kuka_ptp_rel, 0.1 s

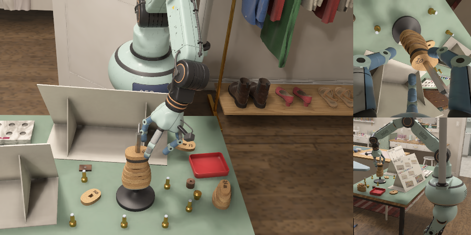R joints -5 39 80 -24 57 105, 588 -37 197, 3 -34 -94, 5 -94 34, 66, tips 0 -41 146, 35 20 147, -35 20 146. Torso joints 310. Base. Camera 1527 -155 991, -80 15 -58, 12 99 9

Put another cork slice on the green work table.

PTP_REL {A1 0.56, A2 0.36, A3 0.10, A4 -0.12, A5 -0.62, A6 -0.29}
GRIP(67.3)
